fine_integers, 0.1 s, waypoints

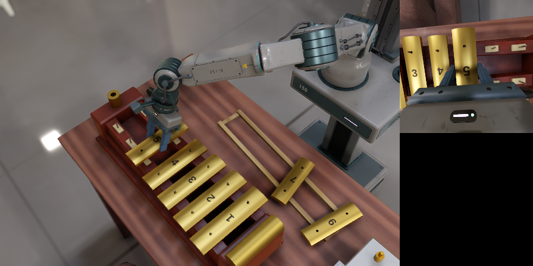R 716 -153 1027, 37 0 -93, 0 -100 0, 51. Camera 1001 479 1970, -34 -49 -81, -76 64 -7
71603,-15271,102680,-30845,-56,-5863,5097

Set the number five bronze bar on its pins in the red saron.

71520,-15244,102964,-30842,-65,-5900,4056
